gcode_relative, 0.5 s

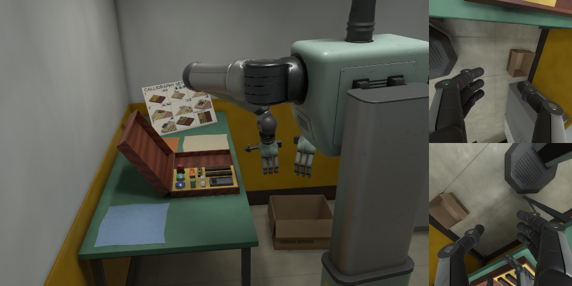R 389 -59 141, 0 0 -100, -74 67 0, 59, tips 0 -39 145, 23 37 147, 0 38 147, -23 37 147. L 507 54 117, 31 -18 -93, 92 -18 34, 60, tips 0 40 145, 23 -38 146, 0 -38 147, -23 -37 146. Base. Camera -769 545 858, 89 -18 -42, -22 -98 -4

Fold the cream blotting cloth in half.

T1 G91 G1 X0.0 Y0.0 Z0.0 A0.0 B0.0 C0.0 S60.2
T2 G91 G1 X-4.1 Y0.8 Z2.8 A6.3 B7.6 C-14.4 S60.4
